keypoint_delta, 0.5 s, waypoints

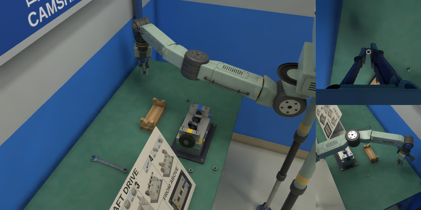R -92 850 1217, 0 100 0, 100 0 2, 11. Base. Camera 945, -2 67 74, 100 3 0

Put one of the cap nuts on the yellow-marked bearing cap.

R501475501511500500489500499 B500500500
